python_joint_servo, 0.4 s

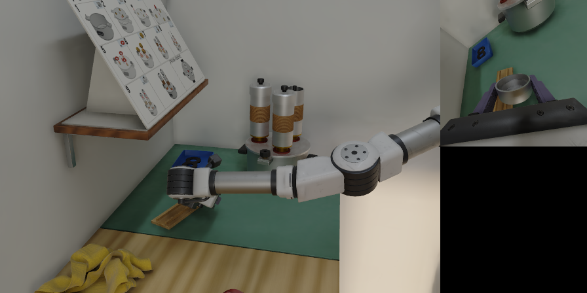R joints -46 71 77 39 56 86 115, 878 117 60, 11 -82 -56, -96 6 -28, 66. Torso joints 669. Base. Camera 466 1092 633, 33 -86 -38, -94 -35 -1
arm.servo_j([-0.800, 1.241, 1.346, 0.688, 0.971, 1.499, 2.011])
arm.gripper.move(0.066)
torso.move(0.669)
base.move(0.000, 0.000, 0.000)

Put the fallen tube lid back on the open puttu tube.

arm.servo_j([-1.021, 1.283, 1.389, 1.142, 1.031, 1.323, 1.891])
arm.gripper.move(0.056)
torso.move(0.670)
